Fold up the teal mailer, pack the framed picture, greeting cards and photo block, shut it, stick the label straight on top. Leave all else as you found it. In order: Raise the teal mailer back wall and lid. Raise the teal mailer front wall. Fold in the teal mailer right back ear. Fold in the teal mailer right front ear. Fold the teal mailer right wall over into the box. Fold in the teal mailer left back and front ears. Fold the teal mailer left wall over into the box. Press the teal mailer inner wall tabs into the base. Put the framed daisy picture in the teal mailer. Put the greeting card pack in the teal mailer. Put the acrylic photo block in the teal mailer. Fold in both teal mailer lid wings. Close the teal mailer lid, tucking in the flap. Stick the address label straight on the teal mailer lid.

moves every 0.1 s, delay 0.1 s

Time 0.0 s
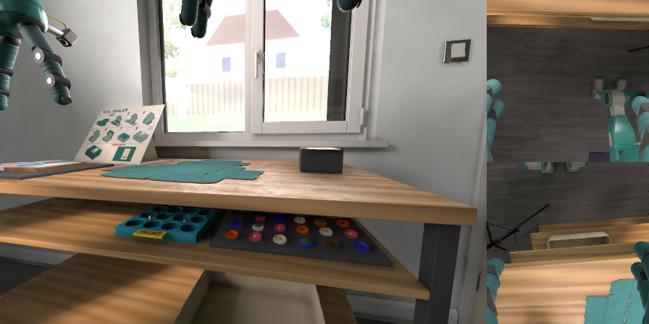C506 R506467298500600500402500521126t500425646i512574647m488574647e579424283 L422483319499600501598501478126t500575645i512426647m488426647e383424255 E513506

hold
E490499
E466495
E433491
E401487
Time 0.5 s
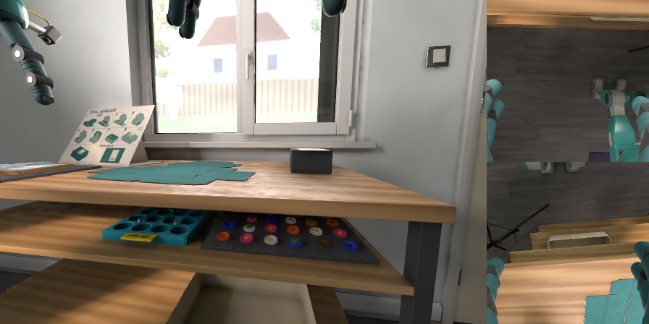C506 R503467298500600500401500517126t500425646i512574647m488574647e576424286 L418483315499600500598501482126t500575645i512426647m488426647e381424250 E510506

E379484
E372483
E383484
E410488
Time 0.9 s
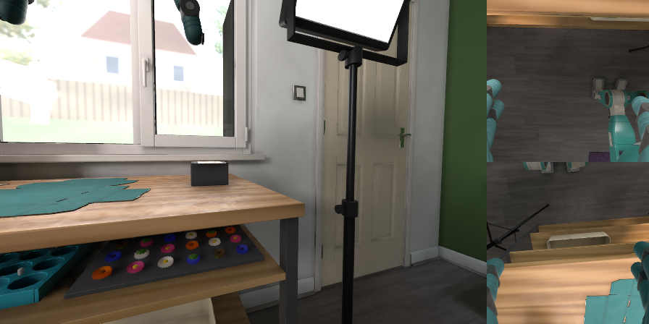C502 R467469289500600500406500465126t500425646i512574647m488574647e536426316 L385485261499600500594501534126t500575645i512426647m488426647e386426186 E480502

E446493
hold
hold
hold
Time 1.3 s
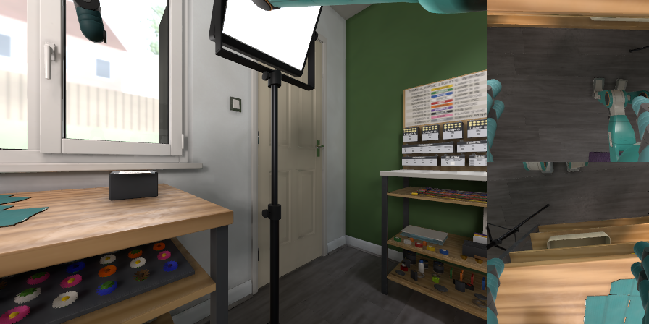C500 R453469279500600500418500443126t500425646i512574647m488574647e513426322 L380486232499600500583501556126t500575645i512426647m488426647e400427159 E466500

hold
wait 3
B499504500
B498511500
B496519499
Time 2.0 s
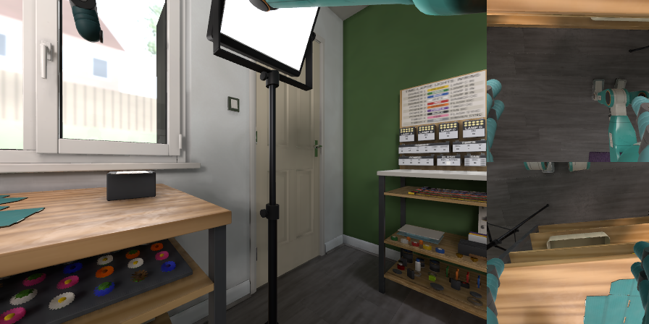C500 R453469279499600500418499443126t500425646i512574647m488574647e513426322 L380485231499600500582501557126t500575645i512426647m488426647e400427159 E466500

B495525499
B494529499
B494532499
B494533499
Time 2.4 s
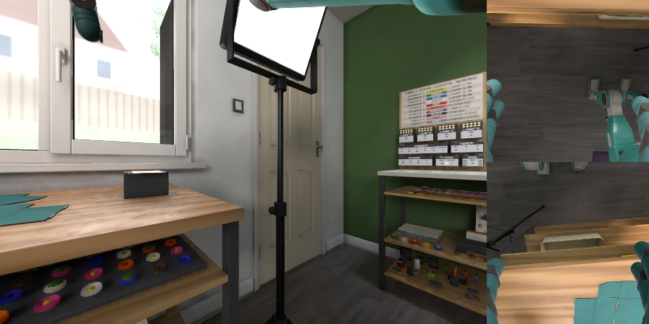C500 R453470279500600500418499443126t500425646i512574647m488574647e514426323 L380486231499600500582501557126t500575645i512426647m488426647e401427160 E466500

B494533499
B494531499
B494528499
B495522499
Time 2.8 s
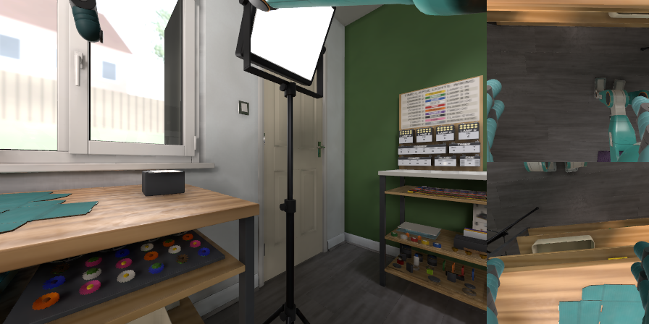C500 R453470279500600500418500443126t500425646i512574647m488574647e514426323 L380486231499600500582501557126t500575645i512426647m488426647e401427160 E466500

B497515500
B499508500
B501504500
B505506500
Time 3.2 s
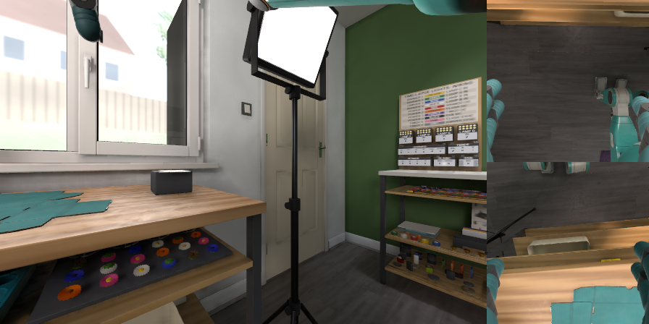C500 R453470279500600500418500443126t500425646i512574647m488574647e513426322 L380486231499600500582500557126t500575645i512426647m488426647e400427159 E466500

B510512500
B515519499
B520526499
B523530499
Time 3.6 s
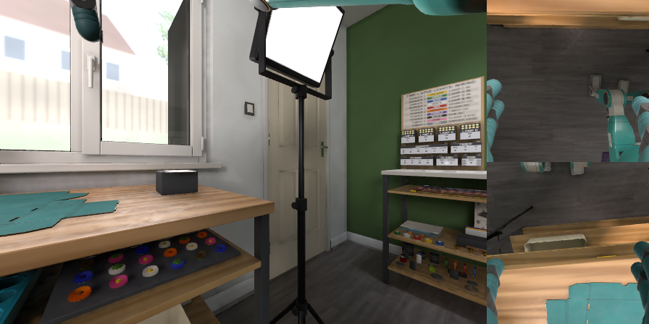C500 R453469279499600500418499443126t500425646i512574647m488574647e514426322 L380485231499600500582501557126t500575645i512426647m488426647e402427159 E466500

B525533499
B526534499
B527535499
B526533499
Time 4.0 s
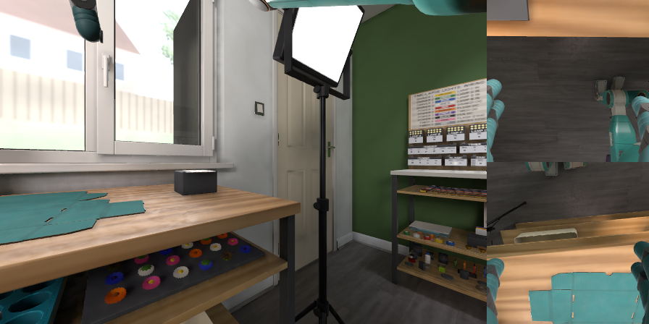C500 R453469279500600500418500443126t500425646i512574647m488574647e515426322 L380486231499600500582501557126t500575645i512426647m488426647e402427159 E466500

B524530499
B520526500
B516521500
B512516500
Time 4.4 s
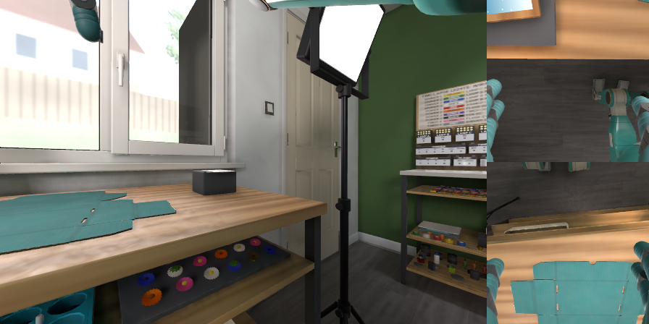C500 R453470279500600500418500443126t500425646i512574647m488574647e513426321 L380486231499600500582501557126t500575645i512426647m488426647e400427159 E466500

B507509500
hold
hold
hold
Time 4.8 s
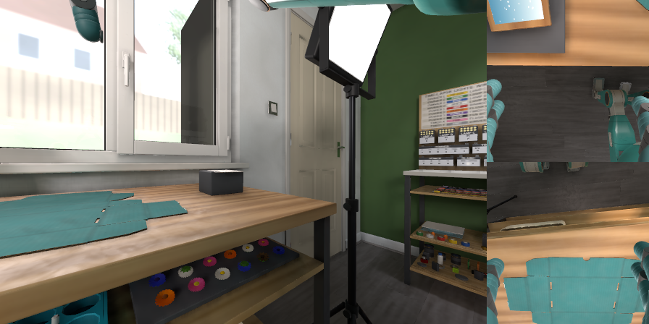C500 R453470279500600500418500443126t500425646i512574647m488574647e513426322 L380486231499600500582501557126t500575645i512426647m488426647e400427159 E466500

hold
hold
R500499500 L500499500
R501495500e495504503 L501494500e497499499
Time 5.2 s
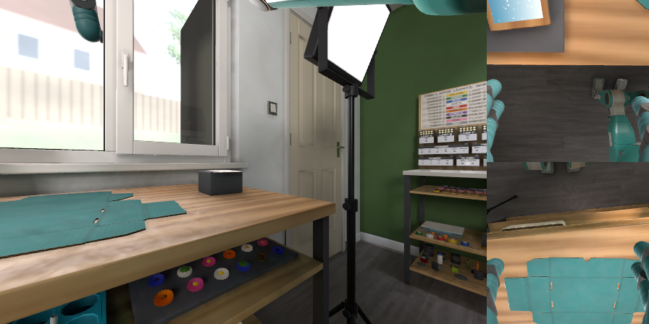C500 R453470279500600500418500443126t500425646i512574647m488574647e513426322 L380486231499600500582501557126t500575645i512426647m488426647e400427159 E466500

R500489499e492504504 L500488500e495497498
R499483499e492499503 L500483500e494492497
R500478500501500500500e494493501 L500479500500500500500e494489498
R501474500e495489499 L500474500e494487498
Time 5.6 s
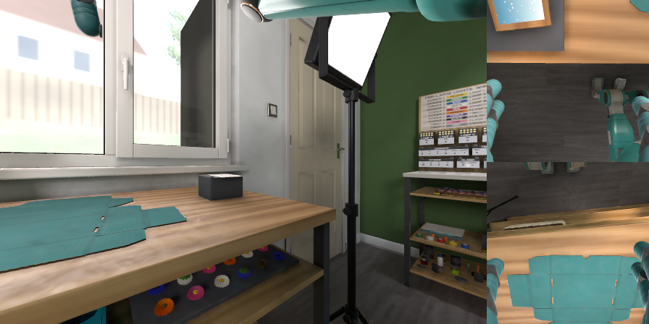C500 R453469278500600500418499443126t500425646i512574647m488574647e511431322 L380485231499600500582500557126t500575645i512426647m488426647e399429158 E466500

R501473500e496487498 L500473500e494487498
R500476500e497486498 L500476499500500500500e495486498
R500478499e498484498 L500478500e495486498
R500478499e500483497 L500479500e495486499
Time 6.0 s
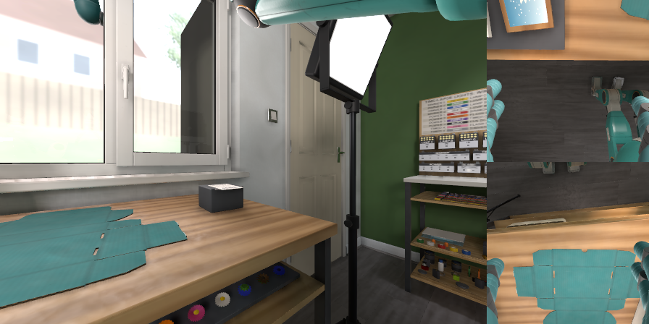C500 R454467277499600501418500443126t500425646i512574647m488574647e510436321 L381482230499600501582500557126t500575645i512426647m488426647e397433157 E466500

R500479500501500501500e500483497 L500479500500500501500e495487499
R500479500e501483497 L501479500e494488499
R501478499e501482496 L501477500e493488499
R500478499e501481496 L500477500501500500500e493489499
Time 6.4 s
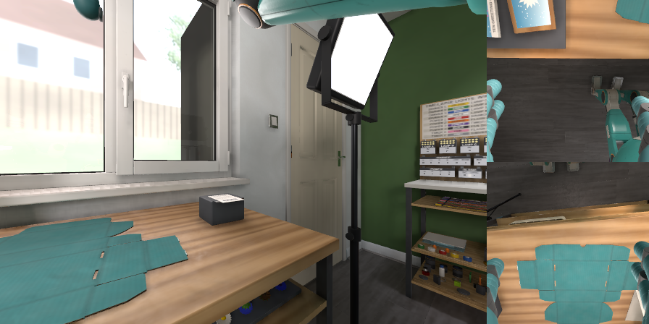C500 R455467276499600501418500443126t500425646i512574647m488574647e510438318 L382483229498600501582501557126t500575645i512426647m488426647e395437155 E466500

R500478499e502480495 L500477499e493491499
R500480500e503481495 L500480499e498484498
R501480500e503482494 L500480498e508468497
R501478500e504480493 L500479499e517454496
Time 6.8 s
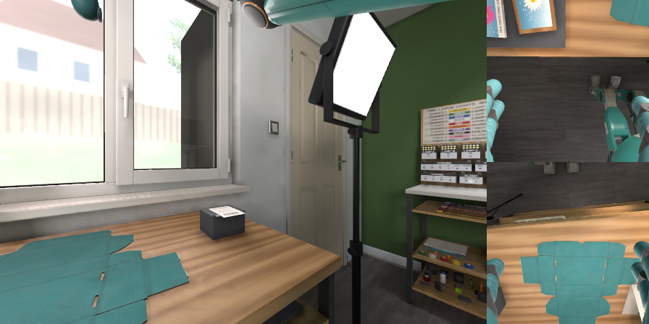C500 R455468275499600501418500443126t500425646i512574647m488574647e512439315 L383484227498600502582501557126t500575645i512426647m488426647e394441154 E466500

R501478500e505480492 L500478499e520450498
R500481500e505482491 L500480500e520452501
R499484500e505485490 L499483500e520455504
R499489501e506489490 L499489501e518459507
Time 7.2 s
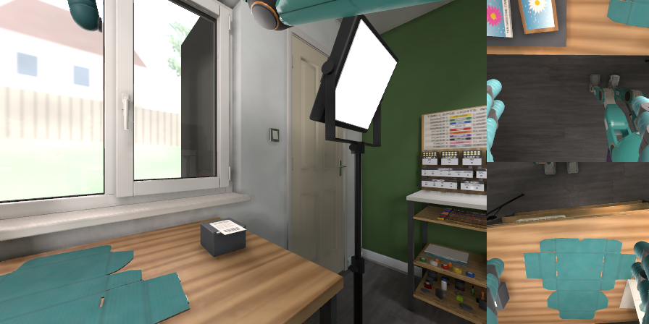C500 R456471273499600501418500442126t500425646i512574647m488574647e515444311 L384487226498600501583501556126t500575645i512426647m488426647e402434152 E466500

R499495503499500499500e505495491 L499495501499499499500e514468509
R498501503e501503496 L499501502e507484508
R498504503499500499500 L498504501
hold
